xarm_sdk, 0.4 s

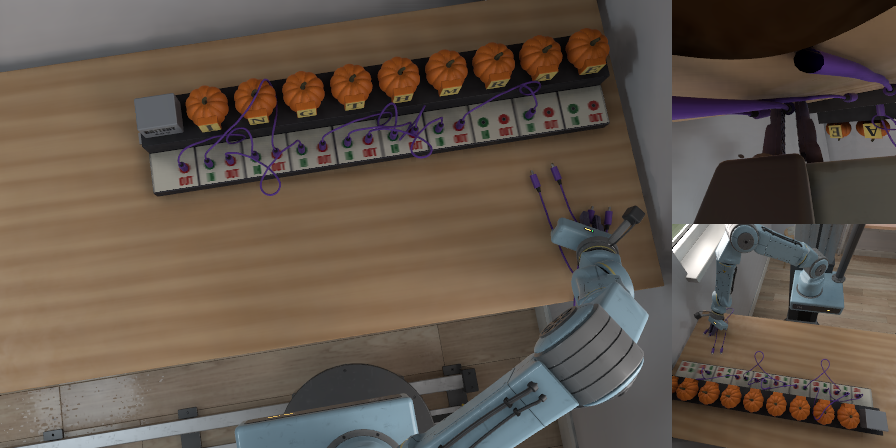R 441 -507 14, 65 -35 -67, 49 87 1, 11. Base. Camera 334 7 1200, 15 -3 -99, -17 -99 0
arm.set_servo_cartesian([441.4, -507.2, 14.3, 178.9, 47.6, 150.0])
arm.set_gripper_position(136)
base.move(0.0, 0.0, 0.0)

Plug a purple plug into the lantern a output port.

arm.set_servo_cartesian([441.4, -507.2, 20.3, 178.8, 47.4, 149.9])
arm.set_gripper_position(0)
base.move(0.0, -0.1, 0.0)
